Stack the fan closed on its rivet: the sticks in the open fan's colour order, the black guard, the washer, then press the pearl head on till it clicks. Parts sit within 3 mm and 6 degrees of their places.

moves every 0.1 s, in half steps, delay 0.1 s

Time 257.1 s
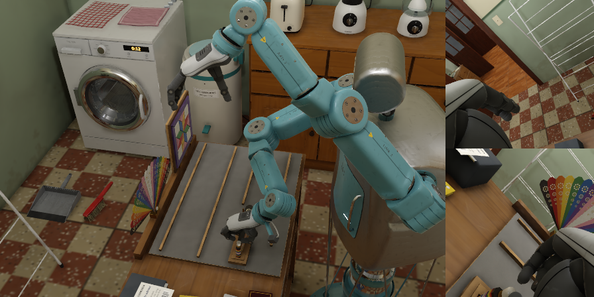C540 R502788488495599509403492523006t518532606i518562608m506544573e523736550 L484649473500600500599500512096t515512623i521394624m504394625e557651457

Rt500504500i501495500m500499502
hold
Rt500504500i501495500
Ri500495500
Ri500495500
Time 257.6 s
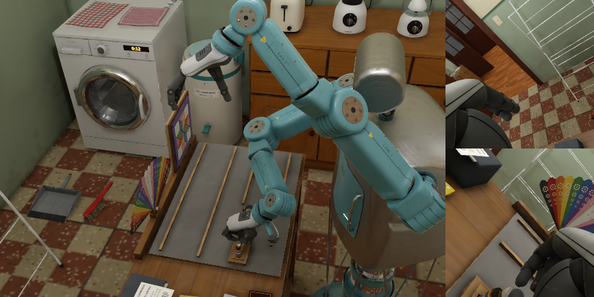C540 R502788488495599509403492523000t518536606i519557608m507543574e523736550 L484649473500600500599500512096t515512623i521394624m504394625e557651457

Rt500501500i501495500
Rt500502500
Rt500503500i500498500
Rt500504500
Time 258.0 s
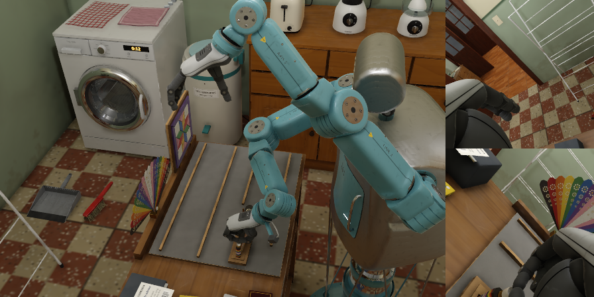C540 R502788488495599509403492523000t518538607i520552608m507543574e523736550 L484649473500600500599500512096t515512623i521394624m504394625e557651457

Rt500505500
Rt500502498i501497498
Rm500500497
Rt500501498
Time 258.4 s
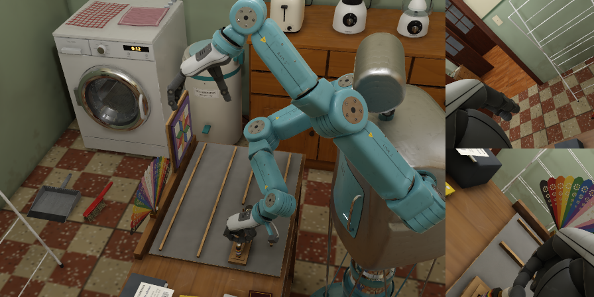C540 R502788488495599509403492523000t518540606i519552608m507543574e523736550 L484649473500600500599500512096t515512623i521394624m504394625e557651457

Rm500500497
R500504500m500500497
R502506501
R502508501
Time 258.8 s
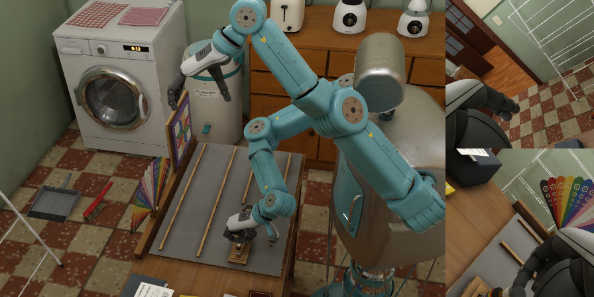C540 R502788488495599509403492523000t518540606i520551608m507543570e523736550 L484649473500600500599500512096t515512623i521394624m504394625e557651457

R502508501m500500499
R500510500
R502512501
R502516501t501510495i501491495
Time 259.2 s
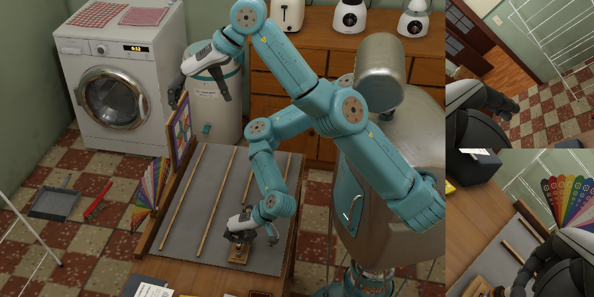C540 R502789488494599509403492524000t517540605i520551607m507543568e524737550 L484649473500600500599500512096t515512623i521394624m504394625e557651457

R501518503t503517490i503485490m500500499
R502520504t504521486i504481486m500500497
R502524504
R502522504m500500497
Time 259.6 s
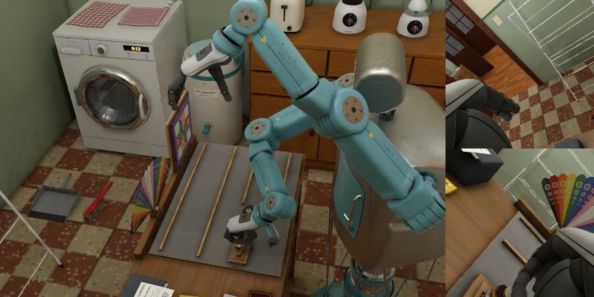C540 R502790488494599509403492524000t517541605i520550606m507544566e524738550 L484649473500600500599500512096t515512623i521394624m504394625e557651457

R504524505m500501498
R504526505m500501498
R504528505
Ri504481487m500501499
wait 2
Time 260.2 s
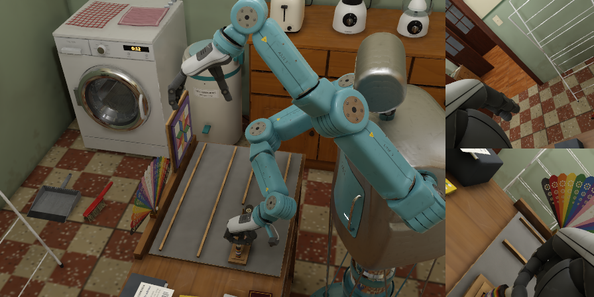C540 R502791488493599508403491524000t517541605i520551606m507545563e524738550 L484649473500600500599500512096t515512623i521394624m504394625e557651457

R502520504
R503512502
R502504501
R502494501
R502480501
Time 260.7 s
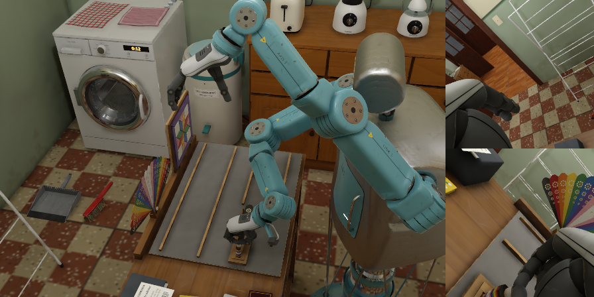C540 R502790488494599509403492524000t517541606i520550607m507545563e524738550 L484649473500600500599500512096t515512623i521394624m504394625e557651457

R502462501t504520486i504482486e491478503
R507444507497494498500t503512493i502492493m500500502e485468519
R515432517493486496500t500492501i498513500m500499504e479456536 Le500500500
R526434529490480493500t499476503i496528502m500499509e476442554
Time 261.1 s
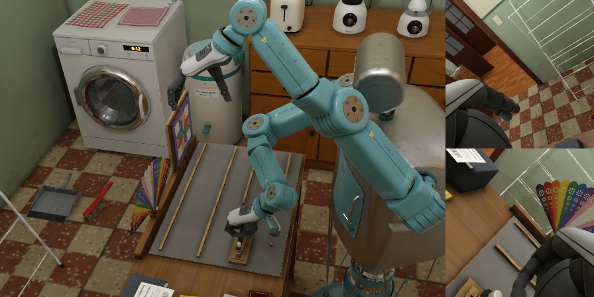C540 R503781489495600507402494521000t517541606i519550607m507545564e522734552 L484649473500600500599500512096t515512623i521394624m504394625e557651458

R535442535489480491500t497475504m500499505e478434559
R531458533493484493500t499483502i498517501m499500506e484440549
R523474523496490495500t499493499e491452532
R514486512m500500503e495466516 Le498502496
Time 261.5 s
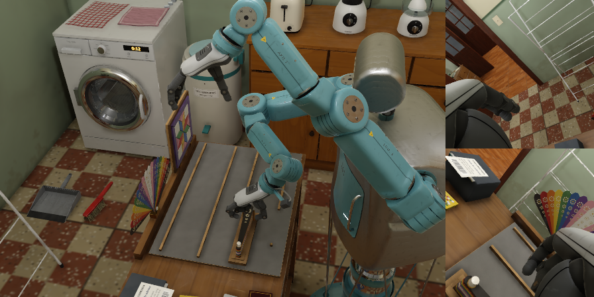C540 R510770495499600501400499508030t515517609i516578609m506544572e518722563 L484649473500600500599500512096t515512623i521394624m504394625e557651458

Rt500498499e497476505
R500500500
hold
hold
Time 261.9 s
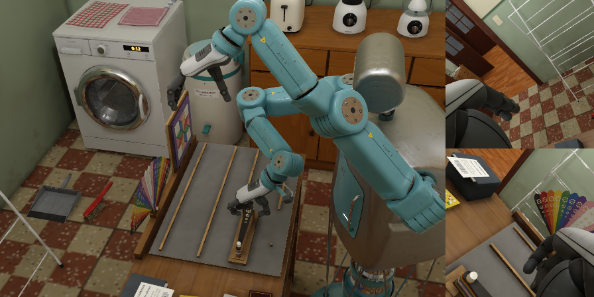C540 R511769496500600500400500507033t515514608i516579609m506544574e517717565 L484649473500600500599500512096t515512623i521394624m504394625e557651457

hold
R500500500
hold
hold
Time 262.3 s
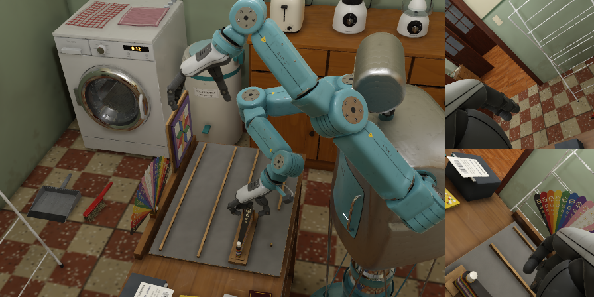C540 R511769496500600500400500507033t516514608i516579609m506544574e517717564 L484649473500600500599500512096t515512623i521394624m504394625e557651457

hold
hold
hold
hold
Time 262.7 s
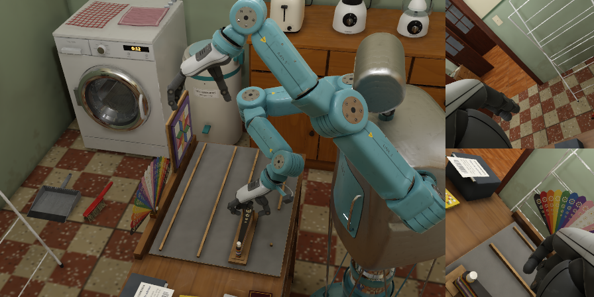C540 R511769496500600500400500507033t516514608i516579609m506544574e517717565 L484649473500600500599500512096t515512623i521394624m504394625e557651457

done
